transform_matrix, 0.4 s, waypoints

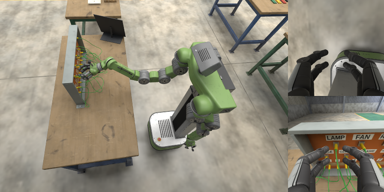R 835 -254 1126, 93 0 -37, 0 -100 0, 34, tips 18 -25 147, 18 25 147, -18 26 147, -18 -26 147. L -146 274 411, -27 11 -96, 96 1 -27, 40, tips 18 28 147, 18 -28 147, -18 -28 147, -18 28 147. Base. Camera 544 537 2112, -14 -48 -87, -99 15 8
right matrix: 0.370 0.005 0.929 0.835 0.003 -1.000 0.004 -0.254 0.929 0.001 -0.370 1.126; gripper: 0.034; thumb: 0.018 -0.025 0.147; index: 0.018 0.025 0.147; middle: -0.018 0.026 0.147; ring: -0.018 -0.026 0.147
left matrix: 0.026 0.962 -0.272 -0.146 0.994 0.006 0.113 0.274 0.111 -0.274 -0.955 0.411; gripper: 0.040; thumb: 0.018 0.028 0.147; index: 0.018 -0.028 0.147; middle: -0.018 -0.028 0.147; ring: -0.018 0.028 0.147
base: 0.000 0.000 0.000

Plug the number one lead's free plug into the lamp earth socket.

right matrix: 0.373 0.006 0.928 0.825 0.002 -1.000 0.005 -0.254 0.928 0.000 -0.373 1.129; ring: -0.018 -0.025 0.147
left matrix: 0.026 0.962 -0.273 -0.146 0.993 0.006 0.114 0.274 0.111 -0.274 -0.955 0.412; index: 0.018 -0.028 0.146; middle: -0.018 -0.028 0.146; ring: -0.018 0.028 0.146
